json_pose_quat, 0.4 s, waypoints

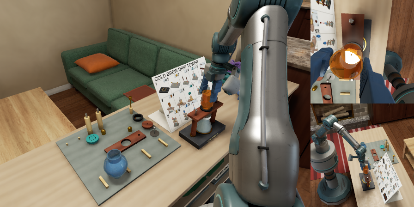R 513 -357 228, 0 1 -100, -100 3 0, 59. Base. Camera -33 223 713, 73 -39 -56, -47 -88 0
{"arm": {"position": [0.513, -0.357, 0.228], "rotation": [0.002, -0.697, 0.717, 0.004], "gripper": 0.059}, "base": [0.000, 0.000, 0.000]}

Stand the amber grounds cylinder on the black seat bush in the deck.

{"arm": {"position": [0.514, -0.357, 0.217], "rotation": [0.002, -0.697, 0.717, 0.003], "gripper": 0.049}}
